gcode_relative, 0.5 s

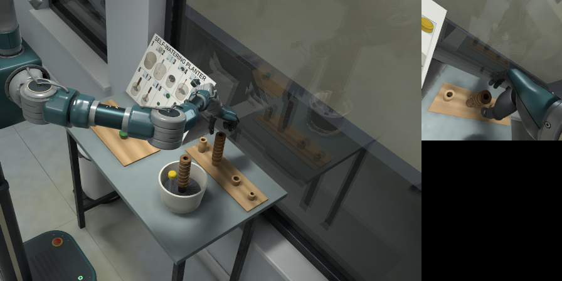R 669 -265 193, -1 1 -100, 98 -21 -1, 58, tips 15 10 125, 24 83 125, 6 83 125, -10 41 66, -22 39 59. Base. Camera -268 -1147 1313, 52 52 -68, 77 -62 12

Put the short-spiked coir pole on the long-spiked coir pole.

G91 G1 X2.2 Y0.1 Z-1.7 A0.0 B0.0 C0.0 S58.0
